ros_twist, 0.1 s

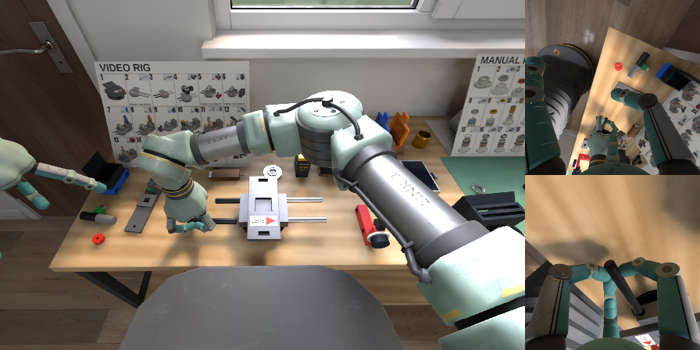R 402 156 26, 0 -4 -100, 53 -85 3, 8, tips 0 -11 129, 16 8 133, -7 0 128. L 356 399 191, 0 0 -100, 64 77 0, 120, tips 0 6 145, 86 -49 137, -86 -49 138. Base. Head -1 49. Camera 103 2 566, 65 -1 -76, -2 -100 0

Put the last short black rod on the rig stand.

right_twist: {linear: {x: -0.001, y: -0.031, z: 0.001}, angular: {x: -0.09, y: 0.00, z: 0.09}}
right_gripper: {position: 0.000}
right_thumb: {thumb_x: 0.000, thumb_y: 0.000, thumb_z: 0.000}
right_index: {index_x: 0.000, index_y: 0.000, index_z: 0.000}
right_middle: {middle_x: 0.000, middle_y: 0.000, middle_z: 0.000}
left_twist: {linear: {x: 0.000, y: 0.000, z: 0.000}, angular: {x: 0.00, y: 0.00, z: 0.00}}
left_gripper: {position: 0.120}
left_thumb: {thumb_x: 0.000, thumb_y: 0.000, thumb_z: 0.000}
left_index: {index_x: 0.000, index_y: 0.000, index_z: 0.000}
left_middle: {middle_x: 0.000, middle_y: 0.000, middle_z: 0.000}
cmd_vel: {linear: {x: 0.000, y: 0.000}, angular: {z: 0.00}}
head: {pan: 0.00, tilt: 0.00}
